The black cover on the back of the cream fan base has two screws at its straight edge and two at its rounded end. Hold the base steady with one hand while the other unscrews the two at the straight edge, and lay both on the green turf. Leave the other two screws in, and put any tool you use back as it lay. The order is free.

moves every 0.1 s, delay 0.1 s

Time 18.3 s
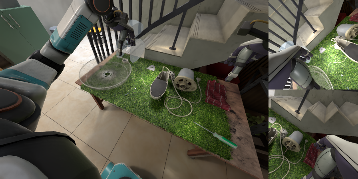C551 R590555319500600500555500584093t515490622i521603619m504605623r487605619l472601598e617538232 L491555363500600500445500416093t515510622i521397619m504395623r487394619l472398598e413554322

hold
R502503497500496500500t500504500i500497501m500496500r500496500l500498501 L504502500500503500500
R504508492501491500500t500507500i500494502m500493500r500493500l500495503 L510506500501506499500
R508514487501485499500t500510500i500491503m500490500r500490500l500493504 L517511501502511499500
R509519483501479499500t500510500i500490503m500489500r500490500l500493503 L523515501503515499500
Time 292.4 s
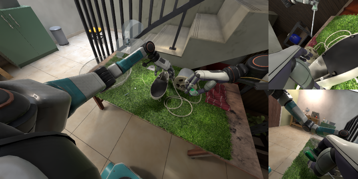C551 R562581309458588480415468541007t514534621i521558622m505554620r488555618l472556607e616543232 L551604369524597509411518542093t515510622i522396619m504396623r487395619l472399599e461574325

R517514483509487491500 L483487468500502500500
R518515483509486491500 L479498461500503500500e464512491
R519515483509486492500t505527487i500489496 L478505458500503500500
R521515484508486493500 L478508457500503501500
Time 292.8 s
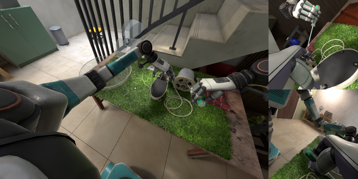C551 R570587302471595485406475522007t515534621i521558622m505554620r488555618l472556607e617543229 L544601355524597509412517545093t515510622i522397619m504395623r487395619l472399599e450577322

R521515484508485493500 L479510459499503501500
R522514484507485493500 L483518467499503501500
R522514485507485494500 L488527476
R523515486506484495500 L494529489
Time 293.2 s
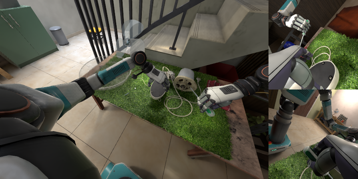C551 R580594296483598492401483498006t516535620i522557621m505554620r488555618l472556607e618543225 L536608340523597508414516548093t515510622i522397619m504395623r487395619l472399599e437582316

R523515486506483495500 L499527499
R524514486506483495500 L501521503
R524514485505484496500 L501515502
R524514485505484497500 L501508501
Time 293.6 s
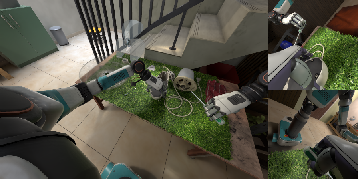C551 R592601289492600499405492469005t516535620i522557621m505554620r488555618l472556607e619544223 L535619339523597507414517548093t515510622i522397619m504395623r487393619l472399599e435586312

R524514486505483497500 Lr501502501
R524514486504482498500
R524513485503482499500
R524513484503483500500 Lr500504502
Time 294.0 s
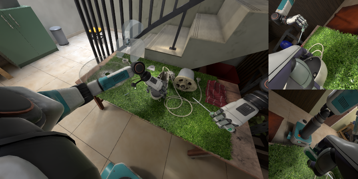C551 R601607284494600503415497448005t516535620i522557621m505554620r488555618l472556607e619545221 L536620339523597507414517548093t515510622i522397619m504395623r488392618l472399599e435586312

R524512485503483500500
R523512485502482501500
R522513486502482501500
R522516486502483501500 Lr500503501
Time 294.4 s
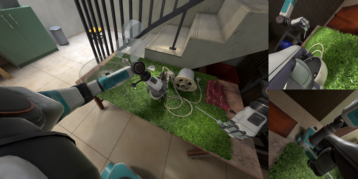C551 R613613276491599506434498425005t516535620i522557621m505554620r488555618l472556607e619546220 L536620339523597507414517548093t515510622i522397619m504395623r487392619l472399599e435586312

R521520487501484501500
R516525490501487501500 Lr500504502
R509528494501492500500 Lr500506502
R504525497 Lr500507502
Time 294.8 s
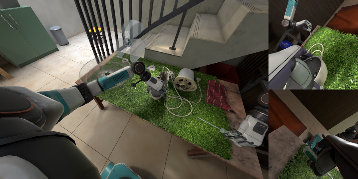C551 R619623272488599505449499414005t516535620i522557621m505554620r488555618l472556607e618548220 L536620339523597507414517548093t515510622i522397619m504395623r487392619l472399599e435586312

R501521499500499500500
R500516500
R500511500t503526488i498490497m500493496r500497499
R500505500
